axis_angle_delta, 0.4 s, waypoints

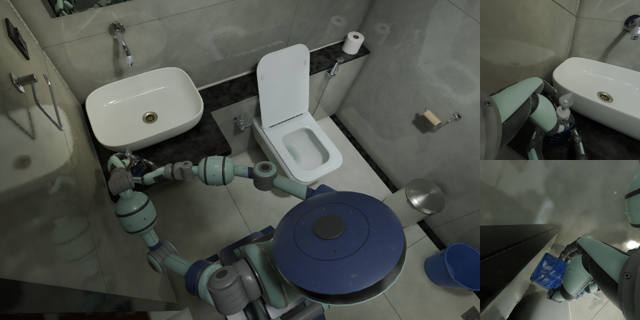R 656 352 49, 89 43 -13, -44 90 -2, 63, tips 15 9 124, 21 86 125, 4 86 125, -13 86 122. L 663 360 116, 41 -50 -76, -77 -63 0, 25, tips 16 -26 124, 23 -64 125, 6 -68 124, -10 -41 58. Camera 17 265 1094, 40 -27 -87, -46 -88 6

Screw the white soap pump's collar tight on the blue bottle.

right position: 0.0 0.0 -0.1; rotation: 0.33 0.90 0.28 0.2; gripper: 4.8; thumb: 0.2 3.0 -0.5; index: -0.1 -1.5 -0.1; middle: 0.0 -1.1 -0.2; ring: -0.1 -0.4 0.0
left position: 0.1 0.1 0.0; rotation: -0.04 -0.04 -1.00 10.1; gripper: 1.0; thumb: 0.1 -1.8 -0.5; index: -0.1 1.0 -0.3; middle: 0.0 0.7 -0.2; ring: 0.0 -0.1 -0.2
